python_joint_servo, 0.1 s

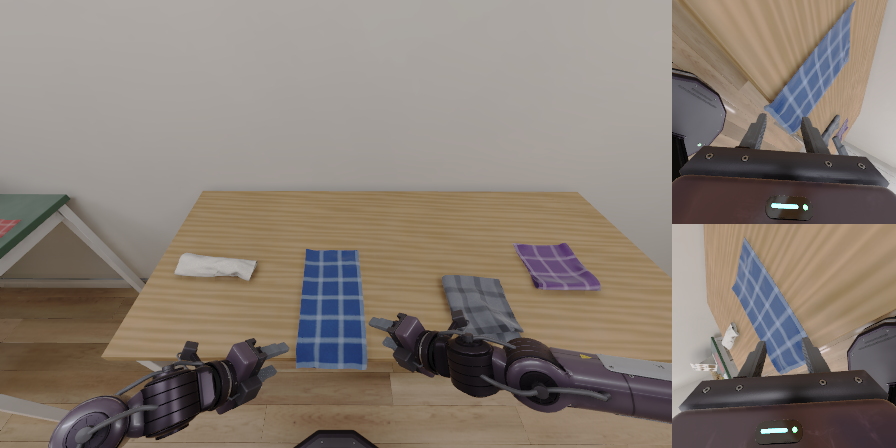R joints 66 76 -116 138 -1 -30 -31, 359 -104 911, 51 51 -69, -43 -54 -72, 51. L joints -45 26 10 142 -53 -33 -56, 305 125 906, 47 -51 -72, 55 -47 69, 49. Torso joints 769. Base. Head 0 45. Camera 133 -1 1483, 71 0 -71, 0 -100 0
right.servo_j([1.155, 1.326, -2.022, 2.406, -0.015, -0.516, -0.546])
right.gripper.move(0.051)
left.servo_j([-0.782, 0.456, 0.174, 2.477, -0.931, -0.568, -0.973])
left.gripper.move(0.049)
torso.move(0.769)
base.move(0.000, 0.000, 0.000)
head.move(-0.002, 0.786)

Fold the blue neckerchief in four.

right.servo_j([0.936, 1.367, -2.148, 2.394, 0.398, -0.364, -0.854])
left.servo_j([-0.950, 0.348, 0.169, 2.414, -0.745, -0.371, -1.317])
left.gripper.move(0.053)
head.move(-0.001, 0.786)
